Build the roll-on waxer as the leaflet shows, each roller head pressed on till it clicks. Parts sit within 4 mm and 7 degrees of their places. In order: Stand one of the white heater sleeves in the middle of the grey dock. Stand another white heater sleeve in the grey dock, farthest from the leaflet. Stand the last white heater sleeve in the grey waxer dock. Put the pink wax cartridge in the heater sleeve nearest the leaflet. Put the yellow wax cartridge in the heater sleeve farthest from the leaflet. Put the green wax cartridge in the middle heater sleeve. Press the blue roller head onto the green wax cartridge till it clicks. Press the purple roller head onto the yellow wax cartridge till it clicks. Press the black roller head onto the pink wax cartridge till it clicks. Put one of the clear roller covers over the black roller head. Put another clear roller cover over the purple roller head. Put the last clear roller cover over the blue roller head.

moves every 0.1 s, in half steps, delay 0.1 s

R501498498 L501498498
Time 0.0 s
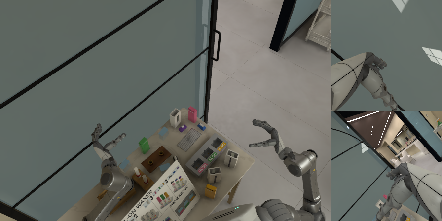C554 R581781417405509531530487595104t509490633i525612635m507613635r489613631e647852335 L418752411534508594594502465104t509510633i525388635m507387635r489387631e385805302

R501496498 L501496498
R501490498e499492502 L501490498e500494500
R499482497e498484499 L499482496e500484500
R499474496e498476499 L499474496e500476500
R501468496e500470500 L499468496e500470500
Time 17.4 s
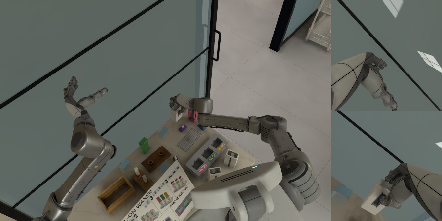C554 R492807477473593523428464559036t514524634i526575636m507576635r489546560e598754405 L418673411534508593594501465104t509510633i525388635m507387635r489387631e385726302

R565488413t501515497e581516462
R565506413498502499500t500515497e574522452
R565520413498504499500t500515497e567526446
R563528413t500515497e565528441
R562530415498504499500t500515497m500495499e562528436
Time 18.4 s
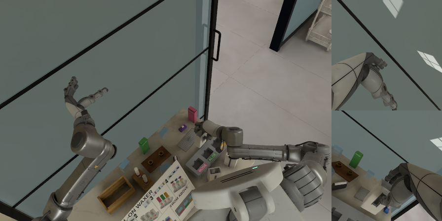C554 R524811434475594523432466565036t514524634i526575636m507576635r489547560e636765375 L418673411534508593594502465104t509510633i525388635m507387635r489387631e385726302

R530514457t500515497e522504463
R515508478498500499500t500515497
R507504490t500515497
Rt500516497i499492499
Rt500516497
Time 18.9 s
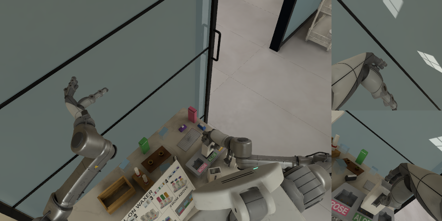C554 R531815424476594523433466566036t514524634i526575636m507576635r489547560e642766365 L418673411534508594594501465104t509510633i525388635m507387635r489387631e385727302

R501496498t500515496
Rt500515497i499492498m500494498
Rt500515497
Rt500515497
Rt500516496
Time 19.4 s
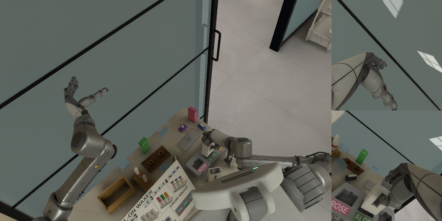C554 R531815424476594523433466566036t514523634i526575636m507576635r489547560e642766365 L418673411534508594594501465104t509510633i525388635m507387635r489387631e385727302

Rt500516497
Rt500516497
Rt500516497
Rt500516497
R501506498500502500500t500516496
R500518500498502499500t500516496
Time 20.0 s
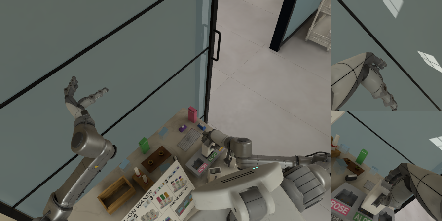C554 R531815424476594523433466566036t514524634i526575636m507576635r489547560e642766365 L418673411534508594594501465104t509510633i525388635m507387635r489387631e385726302

R500526500t500516496
R500524500498500499500t500516497
R501524498t500516497
R501524498t500516497
R501526498t500516497
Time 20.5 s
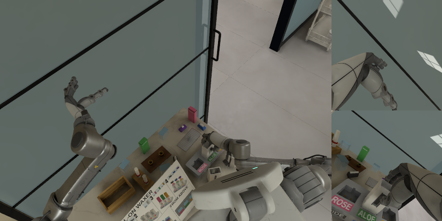C554 R531822424476595522433468567036t514524634i526575636m507576635r489547560e640769363 L418673411534508594594501465104t509510633i525388635m507387635r489387631e385726302

R501522498t500516496
R501516496t500516496
R501506496t500516496
Rt500515497
Rt500515497
Rt500515497
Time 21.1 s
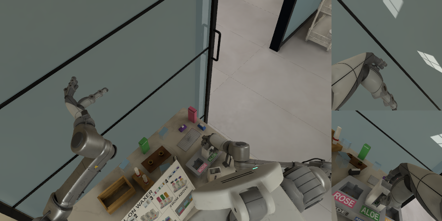C554 R531826424476595522433468567036t514524634i526576636m507576635r489547560e638772361 L418673411534508594594501465104t509510633i525388635m507387635r489387631e385726302

R501502498t500508498i500496499m500497499
Rt500500499i500499500m500499500
Rt500499500i500501500m500501500
hold
Rt500499500i500501500m500501500
Rt500499500i500501500m500501500
Rt499496500i500504500m500504500
Rt500497500i499504500m500504500
Rm500504500
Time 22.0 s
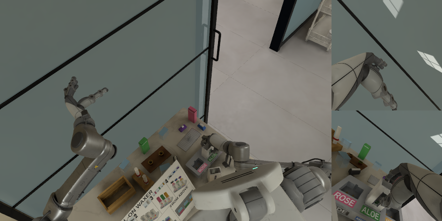C554 R531827424476595522433468567044t514520634i526580636m507581635r489547560e638772360 L418673411534508594594501465104t509510633i525388635m507387635r489387631e385727302

Ri500502500m500501500r500498504
Rt500501500i500500499m500499500r500499505
Rr500499506
Rr500499506
hold
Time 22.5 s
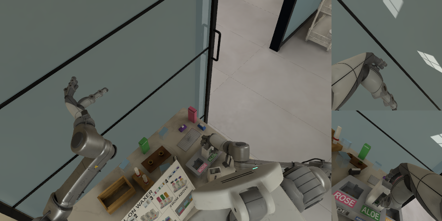C554 R531827424476595522433468567045t514520634i526582635m507582635r489545566e638772360 L418673411534508594594501465104t509510633i525388635m507387635r489387631e385727302

Rr500499504
R501480498t499496500i500504500m500504500r500499502
R501450498
R503436499500494500500
R504444499500480500500
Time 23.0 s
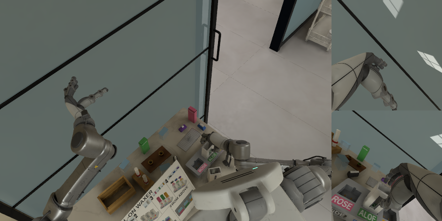C554 R531820424476595522433468567052t513517634i526585635m507585635r489543571e640770362 L418673411534508594594501465104t509510633i525388635m507387635r489387631e385727302

R509460499500468500500
R514470496500462500500
R519478493498458499500
R521484492498458499500
R525488493498460499500
